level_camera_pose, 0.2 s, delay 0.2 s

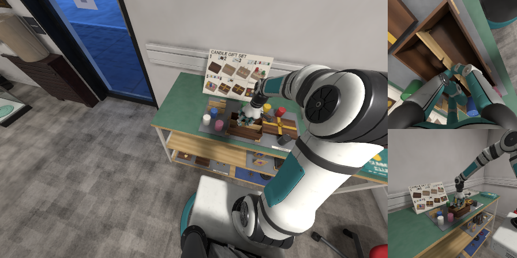R 312 615 462, 1 100 0, -96 1 28, 51, tips 0 28 100, 7 -1 146, 21 30 147, -21 30 147, -7 -1 146. Base. Camera 697, 0 83 56, 100 0 0
R578654365501600500404501528051t500500500i500500500m500500500r500500500l500500500 B500500500

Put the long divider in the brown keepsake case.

R578656366501600500404501528051i488500493r499500500l512500493
